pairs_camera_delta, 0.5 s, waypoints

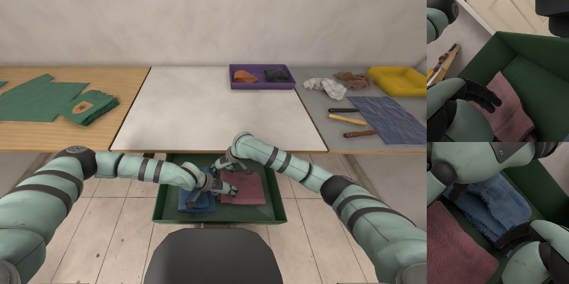R 47 131 628, 19 58 80, -98 10 16, 61, tips 13 3 105, 18 76 105, 4 76 105. L 45 211 570, 18 58 79, -98 10 15, 60, tips 13 -3 105, 18 -76 105, 3 -76 105. Base. Head 0 45. Camera 1327, 0 -58 -81

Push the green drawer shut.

R: position x=+26 y=-26 z=-56 rotation rx=+0.0 ry=-4.9 rz=+5.4 grip=+1 thumb thumb_x=+0 thumb_y=+0 thumb_z=+0 index index_x=+0 index_y=+0 index_z=+0 middle middle_x=+0 middle_y=+0 middle_z=+0 | L: position x=-35 y=-31 z=-42 rotation rx=-0.1 ry=-2.5 rz=+1.0 thumb thumb_x=+0 thumb_y=+0 thumb_z=+0 index index_x=+0 index_y=-1 index_z=+0 middle middle_x=+0 middle_y=+0 middle_z=+0 | base forward=+0 left=+0 turn_left=+0.0 | head pan=-0.1 tilt=+0.0
